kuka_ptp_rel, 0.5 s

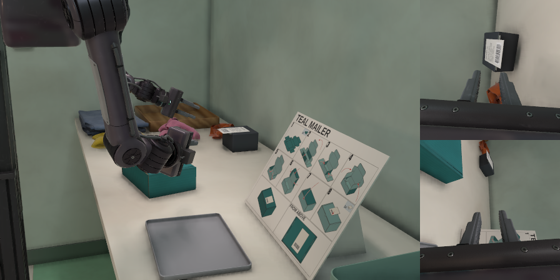R joints 38 74 -115 97 48 29 -18, 377 -243 192, 64 74 -22, 32 1 95, 28. L joints 37 62 -93 81 32 -8 -9, 576 351 154, 90 -15 -40, -41 1 -91, 30. Torso joints 923. Base. Camera 47 -1312 535, 32 91 -27, 94 -33 1

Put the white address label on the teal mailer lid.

R: PTP_REL {A1 -0.04, A2 0.00, A3 -0.01, A4 -0.01, A5 0.05, A6 0.02, A7 -0.01}
L: PTP_REL {A1 -0.96, A2 -25.30, A3 3.80, A4 -37.74, A5 0.88, A6 12.08, A7 4.32}
